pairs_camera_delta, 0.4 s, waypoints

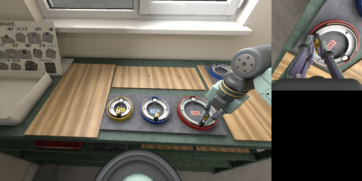R 276 99 450, 0 67 74, -56 -61 55, 14. Base. Camera 493, 0 -67 -74

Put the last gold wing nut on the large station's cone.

position x=+0 y=+6 z=+6 grip=-13 | base forward=+0 left=+0 turn_left=+0.0
